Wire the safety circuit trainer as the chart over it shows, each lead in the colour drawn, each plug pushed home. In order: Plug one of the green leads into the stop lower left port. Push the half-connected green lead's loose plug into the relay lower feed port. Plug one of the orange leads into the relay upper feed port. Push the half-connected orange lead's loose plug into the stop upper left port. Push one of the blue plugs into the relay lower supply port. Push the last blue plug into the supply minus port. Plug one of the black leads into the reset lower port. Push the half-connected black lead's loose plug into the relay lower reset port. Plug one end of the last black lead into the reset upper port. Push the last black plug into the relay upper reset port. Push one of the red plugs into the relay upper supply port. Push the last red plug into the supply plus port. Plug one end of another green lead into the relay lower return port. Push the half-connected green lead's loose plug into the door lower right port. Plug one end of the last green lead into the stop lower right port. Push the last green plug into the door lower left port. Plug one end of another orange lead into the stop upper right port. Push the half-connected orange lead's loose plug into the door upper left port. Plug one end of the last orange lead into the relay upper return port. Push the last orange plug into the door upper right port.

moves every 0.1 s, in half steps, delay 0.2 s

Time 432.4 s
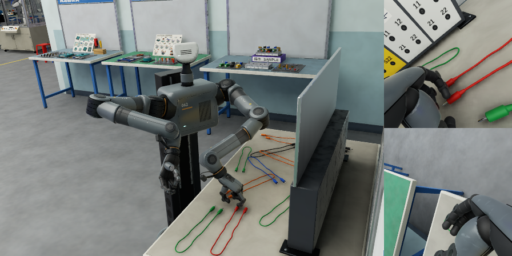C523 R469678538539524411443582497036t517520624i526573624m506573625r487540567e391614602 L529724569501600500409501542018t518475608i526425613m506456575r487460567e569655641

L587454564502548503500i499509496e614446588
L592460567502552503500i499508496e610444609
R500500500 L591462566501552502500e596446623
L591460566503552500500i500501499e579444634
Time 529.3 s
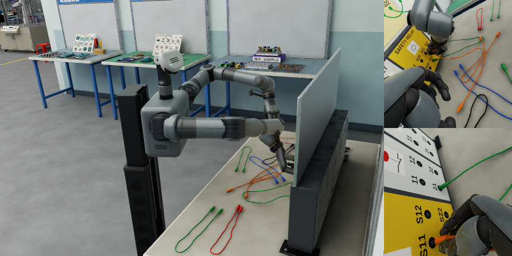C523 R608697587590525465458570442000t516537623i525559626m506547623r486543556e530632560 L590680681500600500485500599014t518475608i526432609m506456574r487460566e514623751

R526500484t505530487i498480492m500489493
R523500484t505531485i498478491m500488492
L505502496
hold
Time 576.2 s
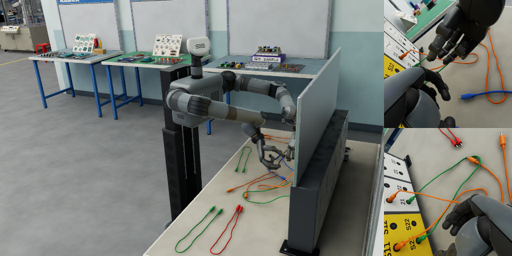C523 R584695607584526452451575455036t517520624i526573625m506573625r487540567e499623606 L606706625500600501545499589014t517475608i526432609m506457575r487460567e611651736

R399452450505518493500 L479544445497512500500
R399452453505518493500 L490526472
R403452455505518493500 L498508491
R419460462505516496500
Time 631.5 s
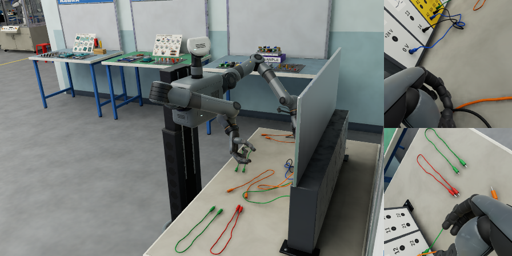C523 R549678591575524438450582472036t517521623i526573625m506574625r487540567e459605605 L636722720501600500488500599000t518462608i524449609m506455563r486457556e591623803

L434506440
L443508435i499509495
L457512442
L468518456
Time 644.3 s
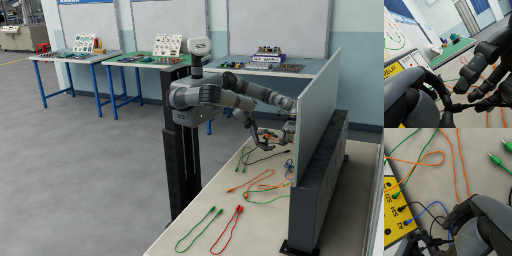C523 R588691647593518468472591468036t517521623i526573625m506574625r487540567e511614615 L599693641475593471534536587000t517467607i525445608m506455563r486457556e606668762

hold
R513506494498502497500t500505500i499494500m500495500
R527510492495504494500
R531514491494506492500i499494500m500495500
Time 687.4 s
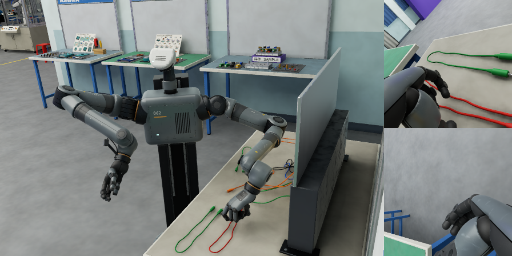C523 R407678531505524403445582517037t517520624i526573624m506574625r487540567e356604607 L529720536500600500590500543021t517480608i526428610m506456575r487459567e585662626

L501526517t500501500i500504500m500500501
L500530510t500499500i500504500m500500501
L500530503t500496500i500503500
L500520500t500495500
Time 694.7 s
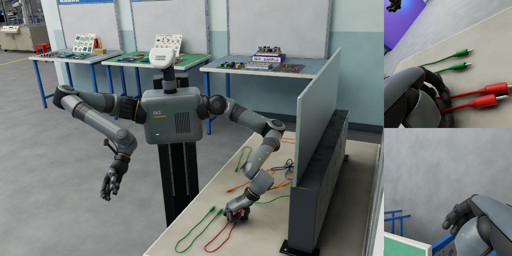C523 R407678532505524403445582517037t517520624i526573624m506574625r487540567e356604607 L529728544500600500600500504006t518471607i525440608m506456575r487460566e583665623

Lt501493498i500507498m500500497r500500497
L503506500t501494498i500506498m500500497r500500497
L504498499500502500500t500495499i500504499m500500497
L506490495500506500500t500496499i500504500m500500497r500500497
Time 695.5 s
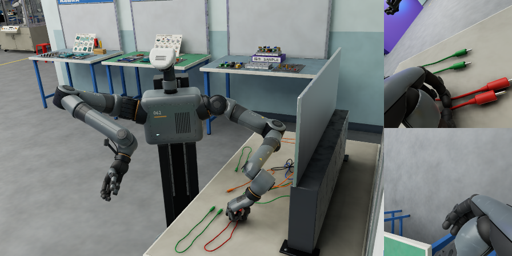C523 R407678532505524403445582517037t517520624i526573624m506574625r487540567e356604607 L530727544500600500600500500000t519463606i524448606m506456568r487460560e582665622

L519500469500542500500m500499498r500499498
L519500469502542499500t500492497i499507497r500499499
L518502471502540499500r500499499
R500500500 L514504476499534498500
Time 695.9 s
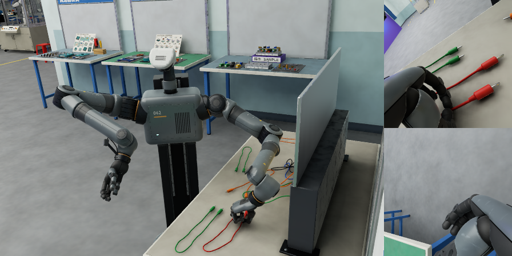C523 R407678531505524403445582517037t517520624i526573624m506574625r487540567e356604607 L534726538499600499596501474000t519463607i524448607m506456564r487458557e576666611

L509508485499520498500t500491496i499507496
L505510493500510500500
Li499508496
Lt500491495
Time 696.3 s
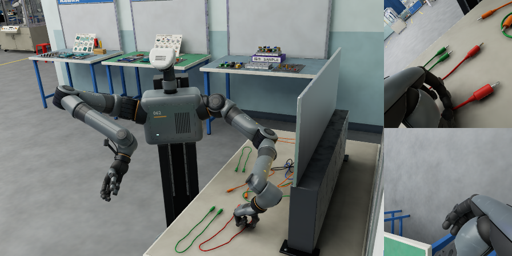C523 R407678531505524403445582517037t517520624i526573624m506574625r487540567e356604607 L537727532499600500586500448000t519463608i524449608m506455564r486457556e569666602

hold
Lt500490495
Lt500491496i500507496
Lt499499498i500498499m500501503r500501503
Lt499512500i502485501m500500506r500500506
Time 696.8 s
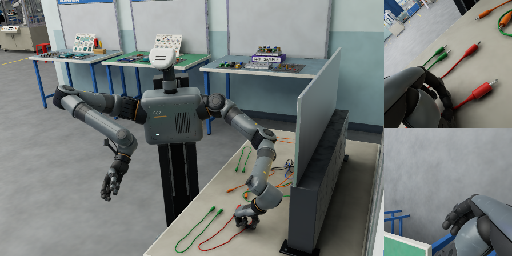C523 R407678532505524403445582517037t517520624i526573624m506574625r487540567e356604607 L537728532499600500585501447000t519463608i524449608m506455564r486457556e568666601

Lt499517501i502480501m500501510r500502509
Lt500515500i502481501m500501508r500502507
Lt499512500i501486500m500500505
Lt499510500i501491500r500500502
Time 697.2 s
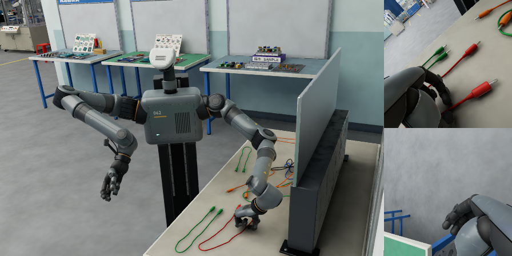C523 R407678531505524403445582517037t517520624i526573624m506574625r487540567e356604607 L537728532499600500585501447007t518471607i525437609m506456570r487458562e568666601

Lt499504500i500494500
R493500501 L500498500i500496500
R473500504500504500500 L500486500t500497500i500502500
R448500508500508500500 L498468501499498498500t501493499i500507499m500500497r500500497
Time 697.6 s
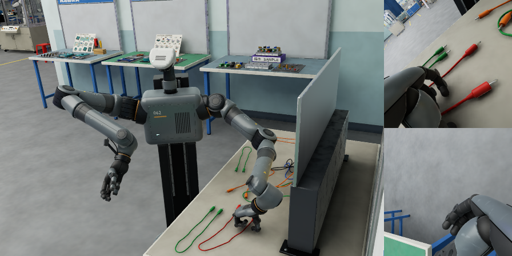C523 R407678531505524403445582517037t517520624i526573624m506574625r487540567e356604607 L538728532499600500585501447027t517484607i527423608m506456575r487460566e568666601

R417498515500512500500 L497444502499490498500t501491499i499511498e523476510
R400498518500514500500 L498426507500478500500t500502501i500500501m500501500r500501500
R404498518500514500500 L497412512500460500500t499504501i500497502m500500502r500500502
R422500514500512500500 L497408518500444500500
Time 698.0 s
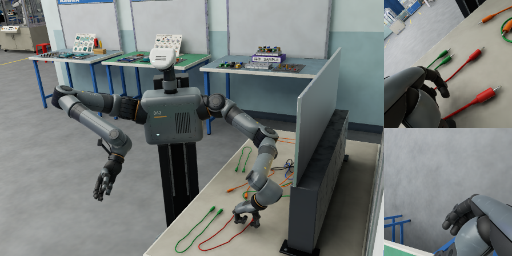C523 R400678532502525403446582520037t517520624i526573624m506574625r487540567e350607615 L537724532500600499585500448021t517479607i526427608m506456573r487459565e571663602

R455500508500508500500 L499404518501436502500t500502500i500499500
R482500504 L499402518501434502500m500500501
L497402518500432503500e548440569
R497500500 L495408517498438501500e539432566
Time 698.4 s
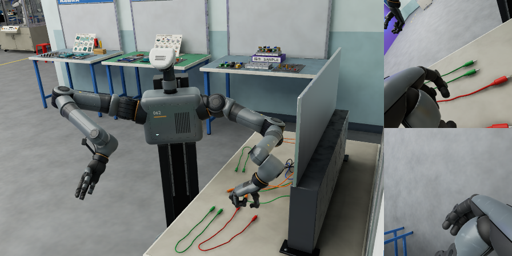C523 R380678536493525403448582525037t517520624i526573624m506574625r487540567e344611629 L537702535501600499599499484023t517481608i526426609m506456574r487460566e581656613

L494428515500452500500
L495452509501466502500
L500478503
L502494499501496502500
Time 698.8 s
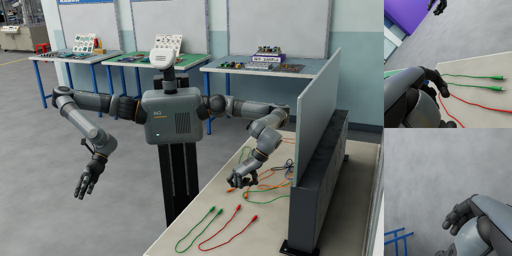C523 R380678536493525403448582525037t517520624i526573624m506574625r487540567e344611630 L536683539501600499596499528024t517482608i526426609m506456575r487460566e589643626

hold
hold
hold
hold
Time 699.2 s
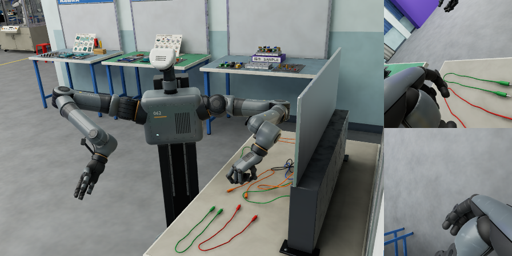C523 R380678536492525403448582525037t517520624i526573624m506574625r487540567e344611630 L536680539500600500594500535024t517482608i526426609m506456575r487460566e590641628

hold
hold
B500500501
R500500503 B500500508
B500500519
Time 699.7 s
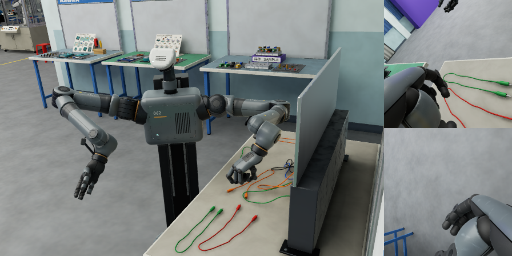C523 R380678536492525403448582525037t517520624i526573624m506574625r487540567e344611630 L536680539500600500594500535024t517482608i526426609m506456575r487460566e590641628

R500498500 L504500502 B500500533
R503498498 B500500546
B500500556
R506500501 B500500563
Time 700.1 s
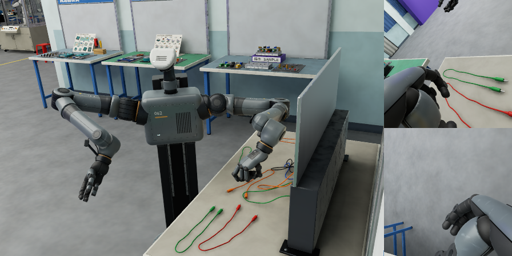C523 R388678531499525403447582521037t517520624i526573624m506574625r487540567e345611625 L544680544500600500591500541024t517482608i526426609m506456575r487460566e592641634

R503500500 L501500502 B500500569
B500500575
B500500579
L501500502 B500500580
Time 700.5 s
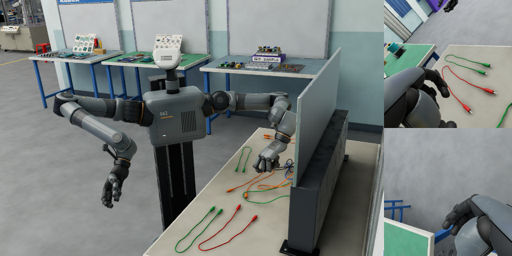C523 R416678519517525405444582511037t517520624i526573624m506574625r487540567e356611603 L566680562500600500582500557024t517482608i526426609m506456575r487460566e596641657

B500500579
B500500575
B500500571
B500500564
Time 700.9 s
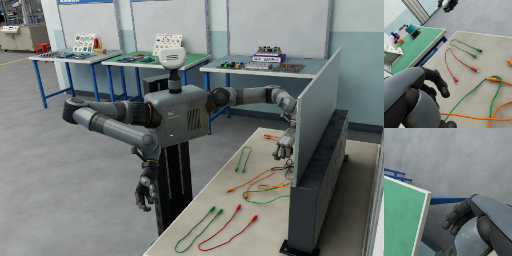C523 R448678512536525410443582499037t517520624i526573624m506574625r487540567e374611580 L586680585500600500569500573024t517482608i526426609m506456575r487460566e595641688

B500500556
B500500546
R497500500 L499498498 B500500534
L498498497 B500500522
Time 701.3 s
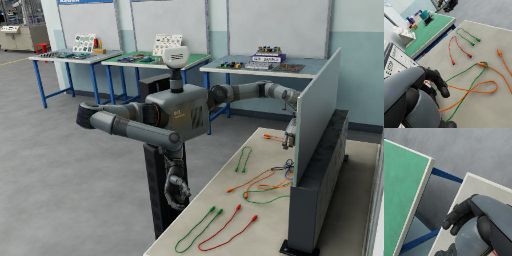C523 R481678512555525420444582487037t517520624i526573624m506574625r487540567e393611564 L601680613500600500552500586024t517482608i526426609m506456575r487460566e588641713

B500500511
R496500498 L498500497
hold
hold
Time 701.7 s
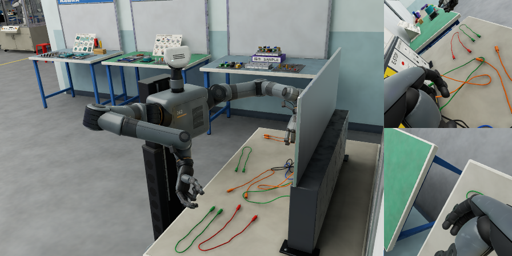C523 R490678513559525423445582484037t517520624i526573624m506574625r487540567e400611559 L604680621500600500546500589024t517482608i526426609m506456575r487460566e585641722

hold
hold
R506500501 L488504482500488500500t500495500i500504500
R511500501 L472508461500472500500i500505500
R511500501 L456514438502456499500
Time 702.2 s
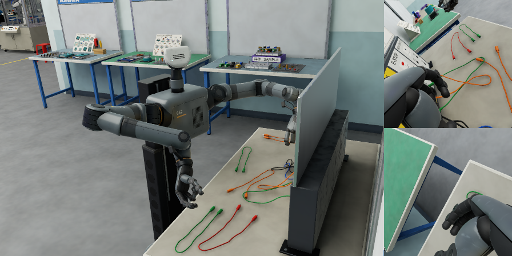C523 R490678513559525423445582484037t517520624i526573624m506574625r487540567e400611559 L603680620500600500547500588024t517482608i526426609m506456575r487460566e585641722

R507500499 L442518421500444497500t500498500i500503500
L436524413499438498500t500498500
R500500500 L433528410497436500500t500499500i500500501
L435534411499438498500t500500499i500503499m500500499
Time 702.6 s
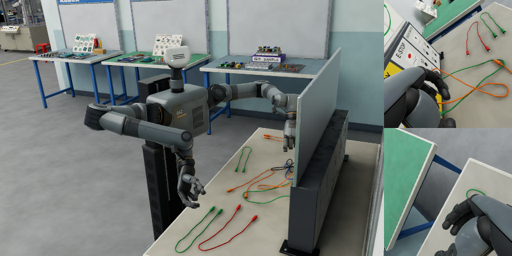C523 R492678513559525423445582484037t517520624i526573624m506574625r487540567e402611558 L595683608500600501519499598016t517477608i526431609m506456575r487460566e586643718

L435538411498438497500t500499500i500501500m500500499
L436542413498438497500t500499499i500502499
L437546415498440497500t500499500i500499500m500500501
L438548416498442497500m500500501
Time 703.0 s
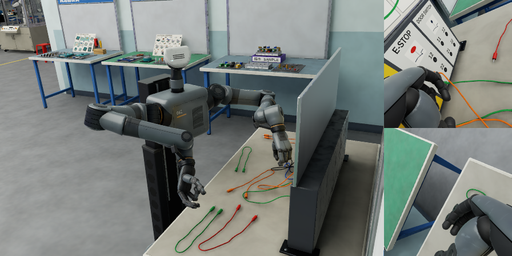C523 R492678513559525423445582484037t517520624i526573624m506574625r487540567e402611558 L581690590499600501473499596014t517476607i526433609m506456574r487460566e589655702

L440552418498442497500
L442556421500442497500e449542375
L442560424500444497500e439532378
L442562424498446497500e426528385
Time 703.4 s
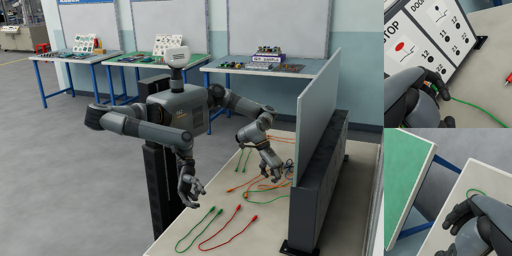C523 R492678513559525423445582484037t517520624i526573624m506574625r487540567e402611558 L568700572499600500435499576013t517474607i526432609m506456575r487460566e584668675

L447562427498448497500e418522397
L458550444499458498500
L470536460499470498500
L485520481499484498500
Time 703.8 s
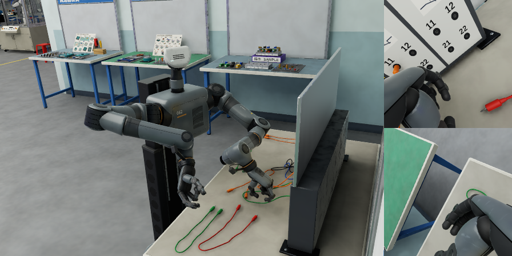C523 R492678513559525423445582484037t517520624i526573624m506574625r487540567e402611558 L556714555500600500410500544013t517475607i526432609m506456575r487460566e569674651

hold
hold
L501500502500500500500
hold
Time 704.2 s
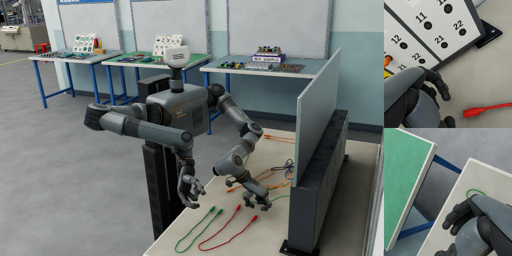C523 R491678513559525423445582484037t517520624i526573624m506574625r487540567e402611558 L552719550500600500405500531013t517475607i526432609m506456575r487460566e561675644

hold
hold
hold
hold
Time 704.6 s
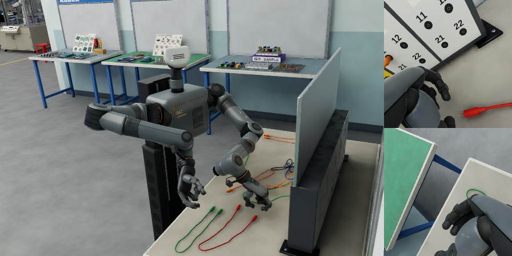C523 R492678513559525423445582484037t517520624i526573624m506574625r487540567e402611558 L552719550500600500405500531013t517475607i526432609m506456575r487460566e561675644

L493522488
R502500499 L485544478
L486550483
L495540494
L500522500
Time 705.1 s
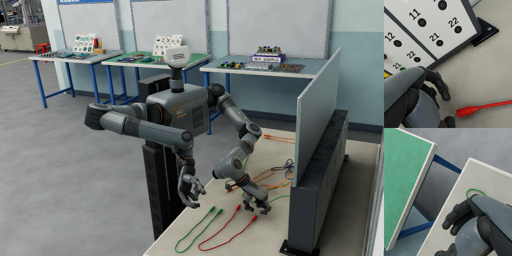C523 R492678513559525423445582484037t517520624i526573624m506574625r487540567e403611557 L551723548500600500405500531013t517475607i526432609m506456575r487460566e558676642

hold
Lt500501501i500500501
hold
Lt500498501i500502501
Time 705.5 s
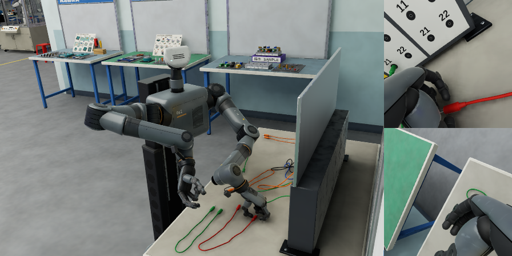C523 R492678513559524423445582484037t517520624i526573624m506574625r487540567e403610557 L550728547500600500405500531013t518474607i526433608m506456575r487460566e556677641

Lt500496501i500504501
Li500505500
Lt500497500i500505500
Li500505500
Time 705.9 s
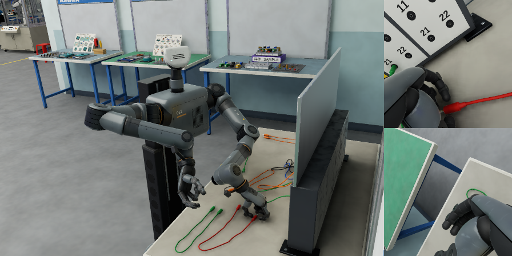C523 R492678513559525423445582484037t517520624i526573624m506574625r487540567e403610557 L550728547500600500405500531011t518473607i526434609m506456575r487460566e556677641

Lt500498500i500505500
Lt500498500i500505500
Lt500497500i500504500
R500500500 Lt499500501i500500501
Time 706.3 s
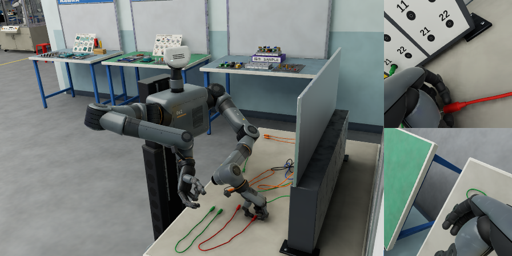C523 R492678513559525423445582484037t517520624i526573624m506574625r487540567e403610557 L550728547500600500405500531005t518470607i525441609m506456575r487460566e556677641

Lt500499500i500502499m500500499
Lt501496498i500505497m500500497r500500497
Lt501493497i500508496
R502500503 L501502502m500500497r500500497
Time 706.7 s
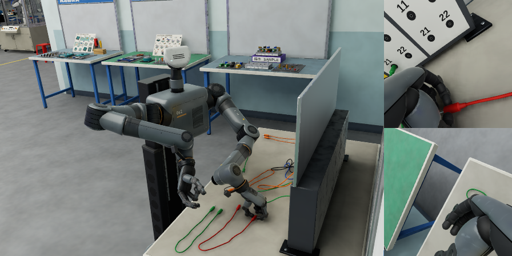C523 R492678513559525423445582484037t517520624i526573624m506574625r487540567e403611557 L550728547500600500405500531002t518468607i525443609m506456575r487460566e556677641

R514502517500496500500 L501492502t501492498i500508497m500500497r500500497
R529504536500492497500 L501478502501502502500m500500497r500500497
R547508559502488496500 L506456508500514500500t501491497i499508496m500500497r500500497e530484512
R561510577503486495500 L512438516500528500500i499509495m500500497r500500497e551478526
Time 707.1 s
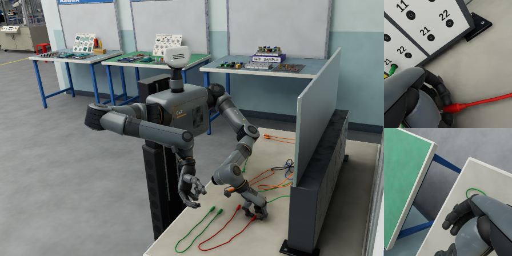C523 R493678515560525424445582483037t517520624i526573624m506574625r487540567e403610557 L550728547500600500405500531001t517468607i525445608m506456571r487459563e556677642

R567510585503484495500 L518428526501546502500
R568510586503484495500e583484475 L525424534501562502500t502491496m500500497r500499498
R567510585503484495500e588484479 L527430537500570500500
R567510585503484495500e592488483 L527436537498570501500m500500497r500499498
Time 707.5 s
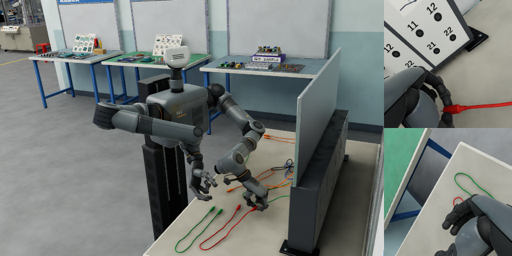C523 R505680529568523430450584480037t517520624i526573624m506574625r487540567e415608552 L552716550500600500413500549000t516467607i525445609m506456567r487459559e566673647

R566512583503484495500e594496487 L526444538498570501500
R566510583503482495500e593498492 L526450538496570501500
R566510583503482495500e594502499 L526458538491570502500
R566510586505484496500e595506504 L527466537488570504500
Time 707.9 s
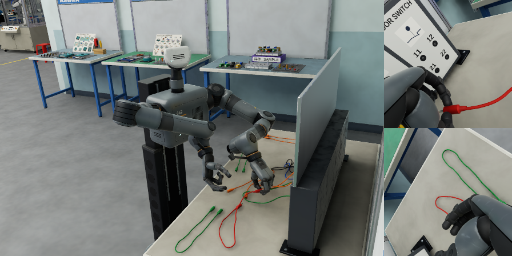C523 R520682547576522439456586476037t517520624i526573624m506574625r487540567e435605548 L558702558501600499449502586000t516467607i525445609m506456564r487458557e580667664

R566512583505484496500e591510509 L528476539483568508500
R566510583503482495500e588514514 L528482539477566510500t503491497m500499499r500499500
R565510581503482495500e583514521 L527490537474564516500
R565512579503484495500 L529492533472558520500
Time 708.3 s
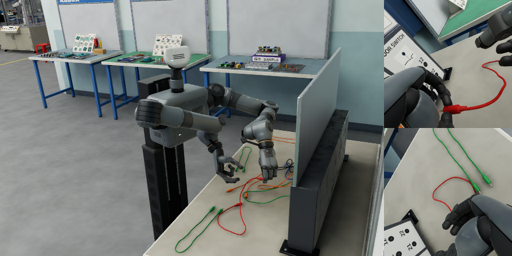C523 R534684565583521449462588473037t517520624i526573624m506574625r487540567e456606549 L563694566497599490497510600000t516467607i525445609m506456564r487458557e588660682

R566516557503488495500 L526496526475546520500
R565520530502490496500 L518498516481534515500
R555522505 L508500507490520510500
R537518491
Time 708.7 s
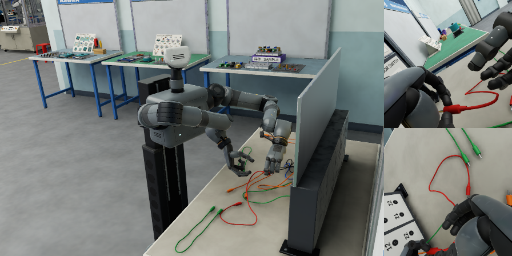C523 R549687581589518459468590471037t517520624i526573624m506574625r487540567e473611553 L568692573479595476535530589000t516467607i525445609m506455563r486457557e589657694

R518510491
hold
hold
hold
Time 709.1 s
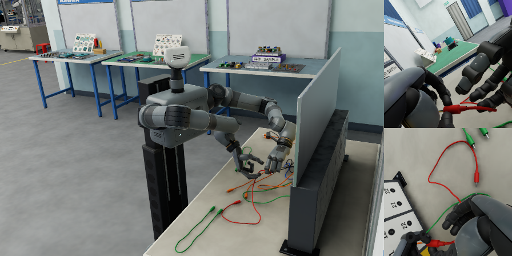C523 R558690581590518461469591471037t517520624i526573624m506574625r487540567e478615555 L569692573473593474541535584000t516467607i525445609m506455563r486457557e589659694

L500500500
hold
B500500501
B500500507
